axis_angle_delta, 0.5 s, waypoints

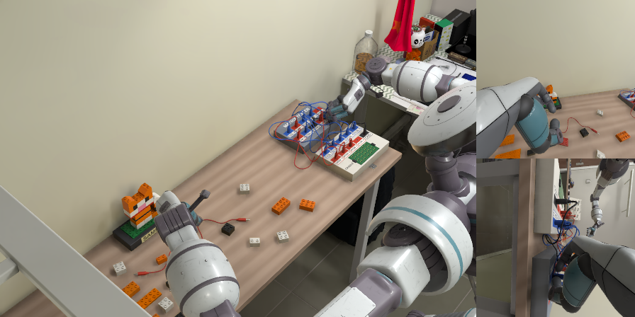R 773 -452 50, 70 46 -55, -50 86 8, 4, tips 24 40 133, 26 76 135, 9 54 90. L 638 399 277, 0 -58 -82, -100 0 0, 6, tips 24 -40 133, 26 -77 135, 9 -55 93. Camera -244 1157 1560, 50 -54 -68, -74 -67 -1

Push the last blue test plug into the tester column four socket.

right position: 0.1 0.0 0.8; gripper: 0.4; thumb: 0.0 -0.1 0.0; index: 0.0 0.0 0.0; middle: 0.0 0.1 0.3
left position: 0.0 0.0 0.0; gripper: 0.6; thumb: 0.0 0.1 0.0; index: 0.0 0.0 0.0; middle: 0.0 0.0 0.0
